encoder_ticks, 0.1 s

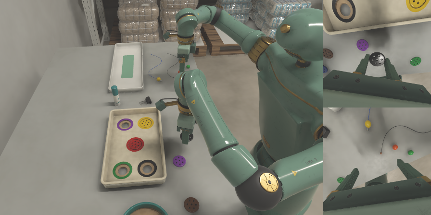R joints 133 69 -92 120 -119 128 -153, 466 -316 96, 0 0 -100, -34 -94 0, 110. L joints 113 20 -74 96 146 -137 105, 536 60 79, -1 0 -100, -41 -91 0, 43. Torso joints 126. Camera 673 515 656, -9 -72 -69, -99 14 -2
3563,2829,1003,3412,695,3509,304,110,3333,2274,1211,3142,3710,495,3239,43,126

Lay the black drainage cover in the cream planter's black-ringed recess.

3560,2829,1002,3411,695,3506,305,110,3327,2274,1213,3029,3670,481,3127,32,127
